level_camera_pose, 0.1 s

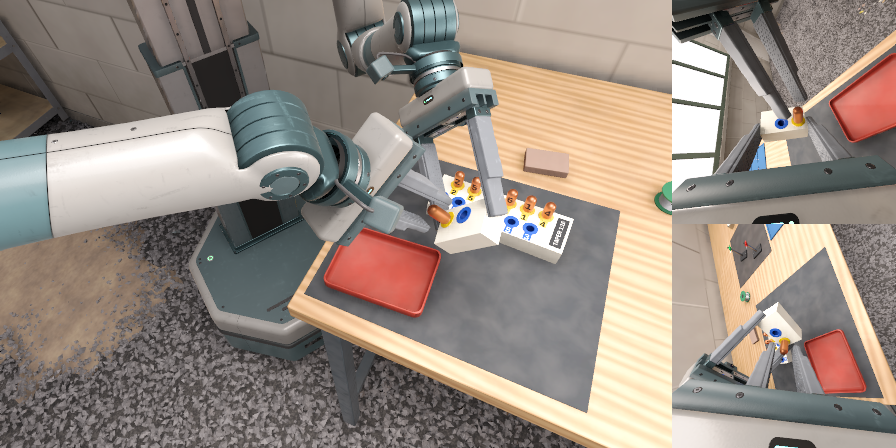R 83 443 343, 59 75 30, -63 66 -41, 32. L 133 457 344, 15 50 -85, -54 76 35, 80. Camera 1451, -6 80 59, 100 7 0
R521611336559575530437566459032 L533614336515550415446576535080

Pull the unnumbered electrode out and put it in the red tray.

R523614337560575530437566459032 L533614336515550415446576535070
